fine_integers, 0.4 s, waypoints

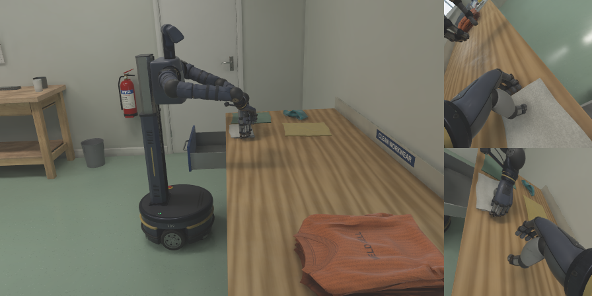R 506 -457 942, 5 8 -100, 47 88 9, 50, tips 15 14 125, 21 79 125, 4 79 125, -13 80 122, -28 82 109. L 487 -252 817, 0 7 -100, -2 100 7, 37, tips 15 -20 124, 21 -73 126, 4 -73 126, -13 -72 122, -27 -74 109. Base. Camera 479 -2319 1490, -5 94 -34, 100 4 -4
50647,-45733,94231,7588,30184,1363,4989,1507,1443,12460,2080,7921,12535,418,7942,12536,-1271,7980,12184,-2752,8187,10925,48701,-25172,81665,388,-31356,-1039,3743,1458,-2048,12442,2120,-7299,12560,430,-7284,12558,-1264,-7210,12172,-2716,-7385,10932,0,0,0

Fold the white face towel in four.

50687,-45728,94219,7589,30190,1365,5011,1504,1456,12468,2078,7882,12535,415,7988,12532,-1273,7962,12181,-2748,8218,10901,48733,-24706,81335,480,-31409,-869,1921,1637,-3627,12124,2068,-6394,12379,432,-6733,12425,-1265,-6664,12174,-2716,-6834,10933,-1,1,-15
